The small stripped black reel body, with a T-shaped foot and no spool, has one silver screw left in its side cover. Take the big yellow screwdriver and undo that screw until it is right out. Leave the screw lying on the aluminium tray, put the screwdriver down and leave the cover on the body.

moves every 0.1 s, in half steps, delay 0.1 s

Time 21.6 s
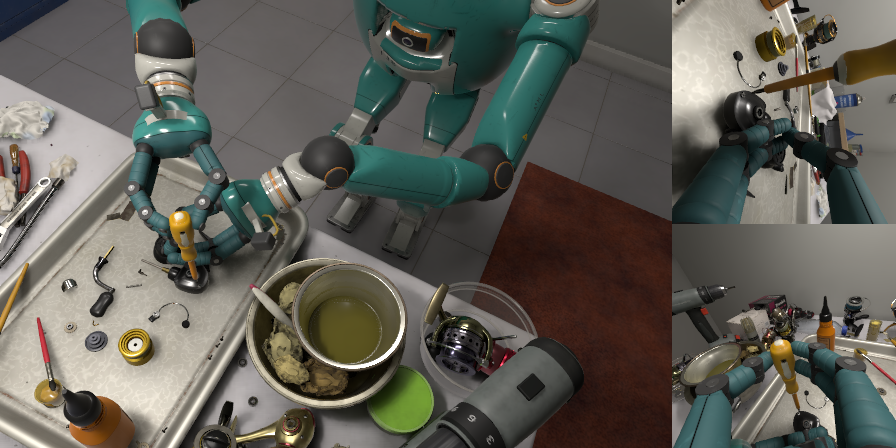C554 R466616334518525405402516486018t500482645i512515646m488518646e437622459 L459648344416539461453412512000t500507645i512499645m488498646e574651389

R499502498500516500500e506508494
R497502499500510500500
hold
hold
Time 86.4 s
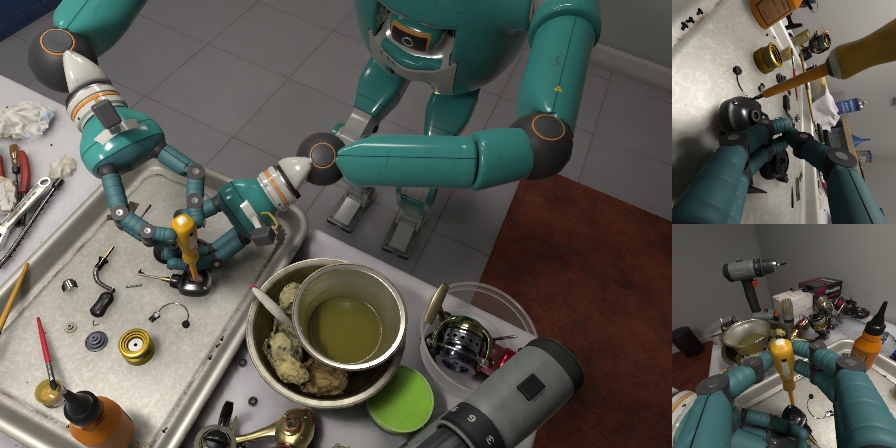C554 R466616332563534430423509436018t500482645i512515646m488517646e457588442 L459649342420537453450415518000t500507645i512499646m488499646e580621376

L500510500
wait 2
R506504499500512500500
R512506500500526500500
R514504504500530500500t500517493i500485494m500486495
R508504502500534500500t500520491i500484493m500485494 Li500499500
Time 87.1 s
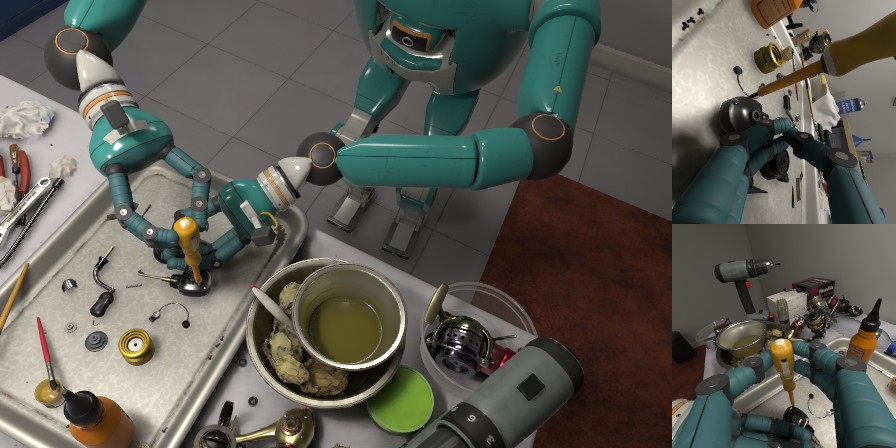C554 R468617332556533424418509444018t500482645i512515646m488517646e455582446 L459649342420538454450415518000t500507645i512499646m488499646e580621376

R503502501500536500500t500516494i500486495m500488496
R501500502501536502500
R503500501501538502500i500487495
R504502500500538500500
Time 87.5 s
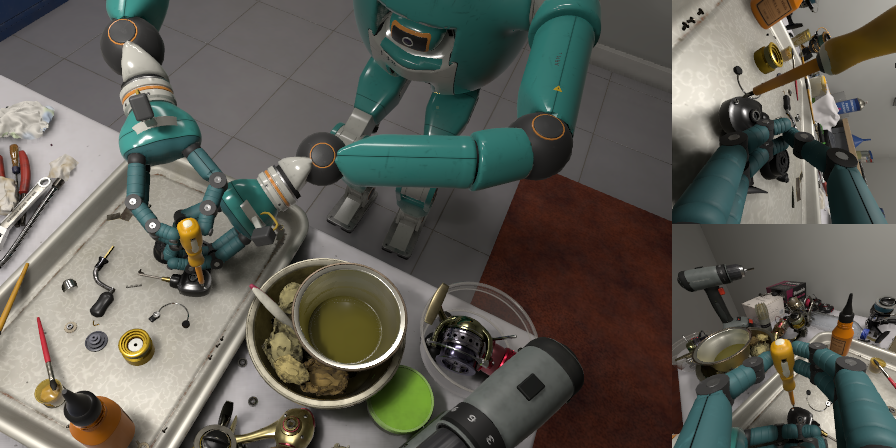C554 R468617332534533412406509467018t500482645i512515646m488517646e450574454 L459649342420537454450415518000t500507645i512499645m488499646e580621376

R501504502502538499500e468538513
R498502501503538501500 Lt500498499
R502498499500536500500
R504500498498536501500
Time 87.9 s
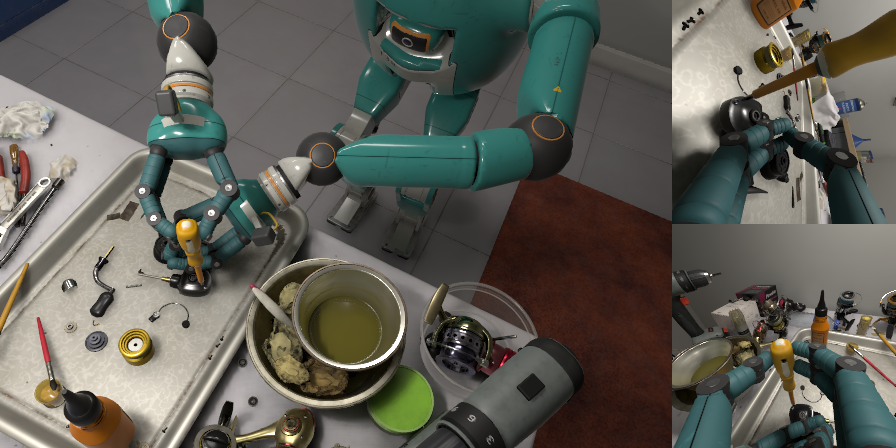C554 R469617332508534406401509495018t500482645i512515646m488517646e445580457 L459649342420538454450415518000t500507645i512499645m488499646e580621376

R504502498498538501500
R504500500500538500500t500517493i500486494m500487495
R504502500500538500500
R504500498500538500500t500516493e543492463
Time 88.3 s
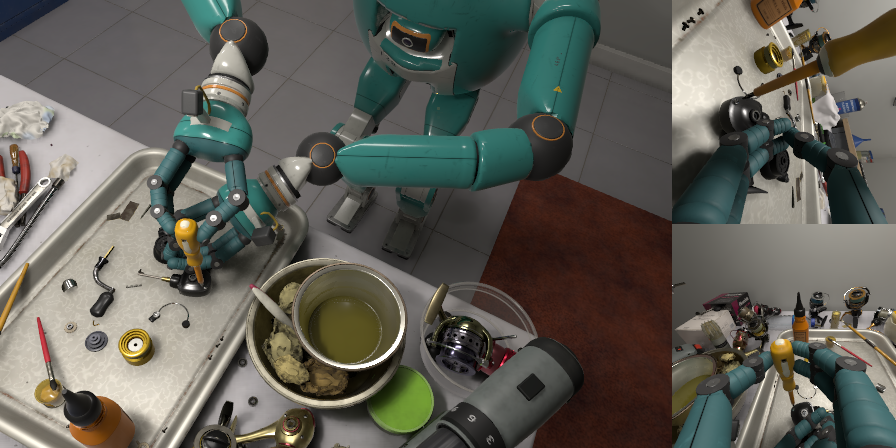C554 R469617332481534408403509523018t500482645i512515646m488517646e448583452 L459649342420538454450415518000t500507645i512499645m488499646e580621376

R504500498500538500500i500487495
R504500498500538500500t500519492i500485494m500486495
R504502498501538502500t500521491i500483493m500484494
R505500497501538502500t500516494i500487495m500488496
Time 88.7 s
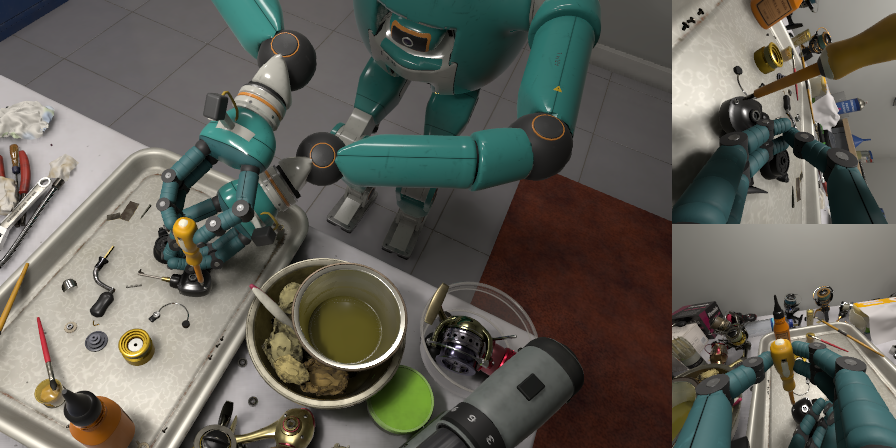C554 R469617332456534417414509549017t500482645i512515646m488517646e457583444 L459649342420538453450415518000t500507645i512499645m488499646e580621376

R505500497500538500500t500517493i500486494m500487495
R505500497500536500500t500516494i500487495m500488496
R505502497500536500500
R505500497500538500500
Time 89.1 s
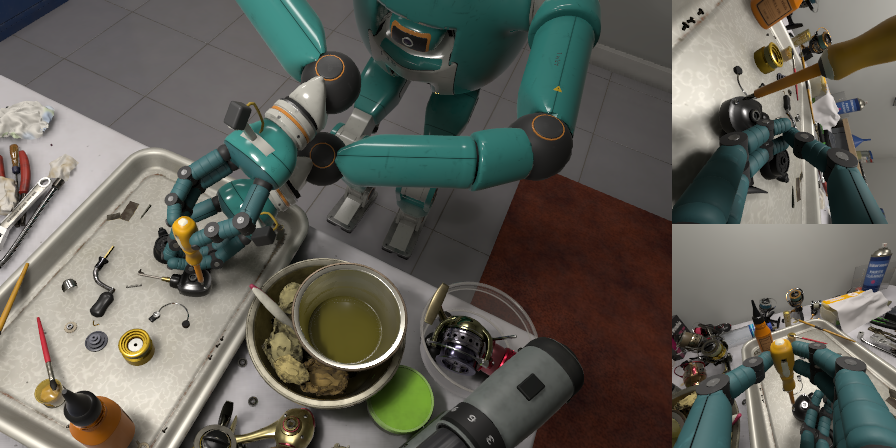C554 R470617332435534432431509572017t500482645i512515646m488517646e471585435 L459649342420538453450415518000t500507645i512499645m488499646e580621376

R505502497500534500500
R504502498501524502500
R502502499499514503500
R500502500
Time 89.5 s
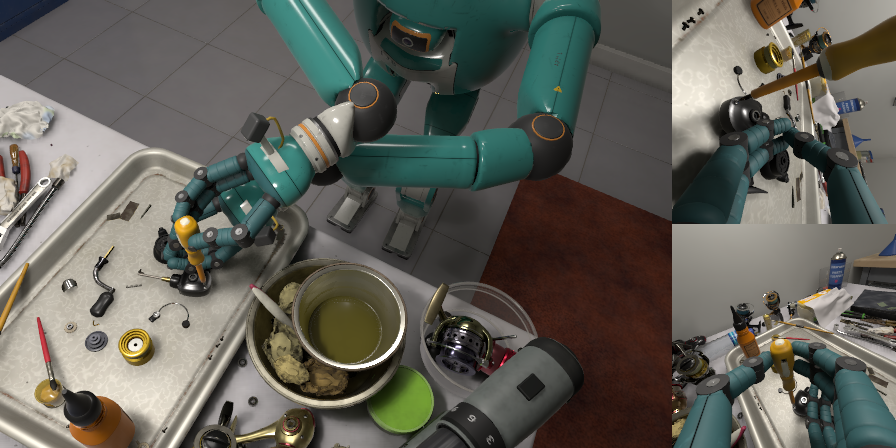C554 R470617332420534450450509586018t500481645i512515646m488517646e486590429 L459649342420538454450415518000t500507645i512499645m488499646e580621376

Lt500498499
Li500498500
hold
R499502498501500497500
